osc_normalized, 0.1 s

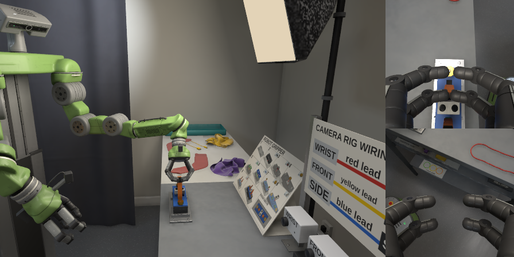R 544 -347 190, 37 44 -82, 77 -64 0, 34, tips 18 -25 130, 18 25 131, -18 25 131, -18 -25 130. L 685 76 140, 21 -52 -83, -93 -37 -1, 4, tips 18 12 131, 18 -9 131, -18 -8 131, -18 8 131. Base. Camera 980 -819 604, -26 93 -25, 96 27 2

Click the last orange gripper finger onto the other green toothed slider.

[0.000, 0.000, 0.000, 0.000, 0.000, 0.000, 0.45, 0.000, 0.000, 0.000, 0.000, 0.000, 0.000, 0.000, 0.000, 0.000, 0.000, 0.000, 0.000, 0.000, 0.000, -0.010, 0.000, 0.000, 0.000, 1.00, 0.000, -0.008, 0.000, 0.000, 0.009, 0.000, 0.000, 0.000, 0.000, 0.000, 0.000, 0.000, 0.000, 0.000, 0.000]
